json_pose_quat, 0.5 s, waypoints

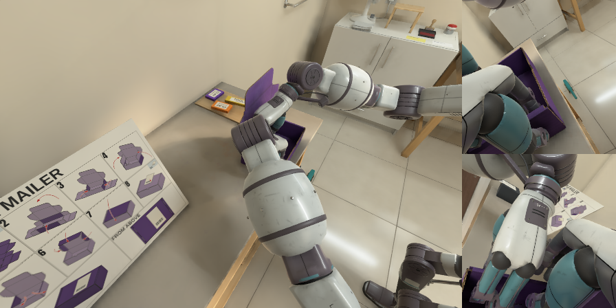R 797 106 905, 10 28 -95, 31 90 30, 31, tips 22 32 153, 30 83 154, 6 83 154. L 731 128 846, 0 -1 -100, -3 100 -1, 3, tips 23 -49 151, 30 -73 153, 6 -72 154. Base. Camera 581 588 1416, 38 -56 -74, -82 -58 2
{"right": {"position": [0.797, 0.106, 0.905], "rotation": [0.026, 0.162, 0.975, 0.150], "gripper": 0.031, "thumb": [0.022, 0.032, 0.153], "index": [0.030, 0.083, 0.154], "middle": [0.006, 0.083, 0.154]}, "left": {"position": [0.731, 0.128, 0.846], "rotation": [0.002, 0.015, -1.000, 0.005], "gripper": 0.003, "thumb": [0.023, -0.049, 0.151], "index": [0.030, -0.073, 0.153], "middle": [0.006, -0.072, 0.154]}, "base": [0.000, 0.000, 0.000]}

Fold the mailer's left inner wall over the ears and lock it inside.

{"right": {"position": [0.797, 0.108, 0.903], "rotation": [0.017, 0.155, 0.977, 0.148], "thumb": [0.021, 0.032, 0.153], "middle": [0.006, 0.084, 0.154]}, "left": {"position": [0.729, 0.127, 0.844], "gripper": 0.000, "thumb": [0.024, -0.070, 0.143], "index": [0.030, -0.060, 0.149], "middle": [0.007, -0.064, 0.150]}}
